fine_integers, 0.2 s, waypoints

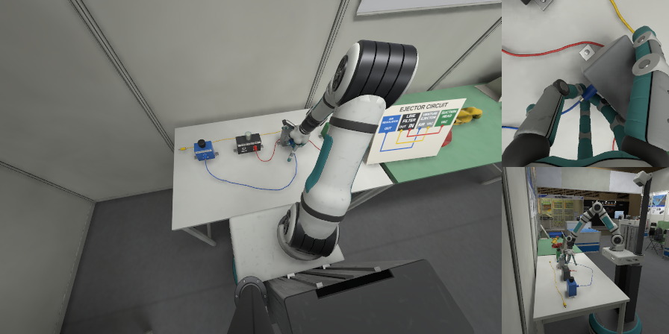R 530 -170 48, 23 15 -96, -7 -98 -17, 8, tips 0 -12 146, 98 -32 140, 6 11 145, -7 9 145, -95 -31 143. Base. Camera 9 172 776, 50 -11 -86, -21 -98 0
52974,-16972,4842,-29626,1384,-3307,797,0,-1190,14557,9809,-3186,13997,579,1121,14539,-715,893,14533,-9467,-3109,14331,0,0,0

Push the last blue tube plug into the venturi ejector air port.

52902,-17177,4830,-29612,1468,-3292,932,0,-1304,14563,9807,-3099,13997,657,1131,14541,-763,1023,14559,-9552,-3101,14341,-31,-3,-1
